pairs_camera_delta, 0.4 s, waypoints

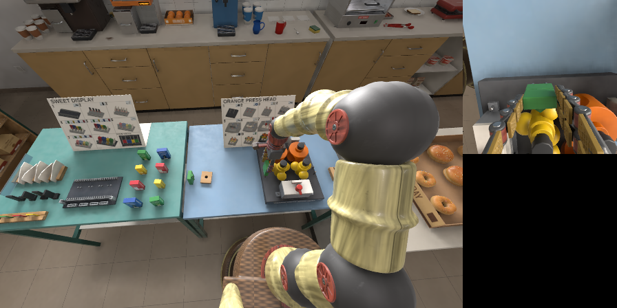R 181 52 877, 0 53 85, -6 -85 53, 51. Base. Camera 926, 0 -54 -84

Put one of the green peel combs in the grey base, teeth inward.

position x=+2 y=+12 z=+20 rotation rx=-0.1 ry=+0.0 rz=+0.0 grip=-9 | base forward=+0 left=+0 turn_left=+0.0
